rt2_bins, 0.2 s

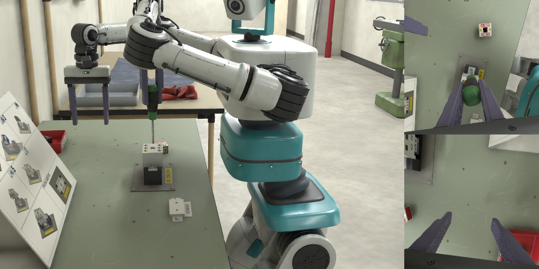R 513 -214 128, 0 0 -100, 100 -3 0, 82. L 326 -114 214, 0 0 -100, -95 -31 0, 29. Base. Camera 332 1204 538, -11 -94 -31, -99 11 1

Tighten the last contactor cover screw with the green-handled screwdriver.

0 128 128 128 128 128 128 92 127 128 132 128 128 154 217 128 128 128
